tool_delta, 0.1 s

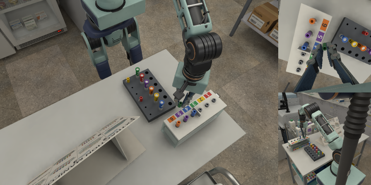R 155 626 336, 0 100 1, -94 0 33, 13. Base. Camera 792, 0 86 51, 100 0 0

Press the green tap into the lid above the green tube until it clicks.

R490459479501501544487 B500500500
